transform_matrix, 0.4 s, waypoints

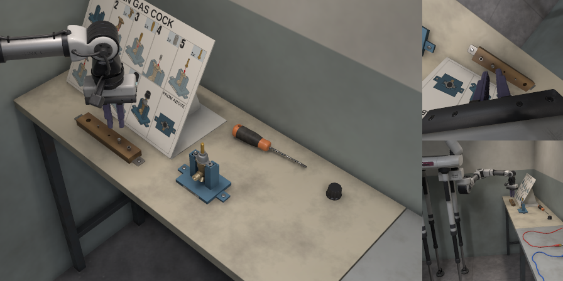R 702 127 91, 0 0 -100, -73 69 0, 15. Base. Camera 106 -751 1025, 52 50 -69, 69 -72 -1
matrix: -0.686 -0.727 0.003 0.702 -0.727 0.686 -0.004 0.127 0.001 -0.005 -1.000 0.091; gripper: 0.015
base: 0.000 0.000 0.000

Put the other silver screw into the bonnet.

matrix: -0.667 -0.745 0.003 0.702 -0.745 0.667 -0.004 0.127 0.001 -0.005 -1.000 0.042
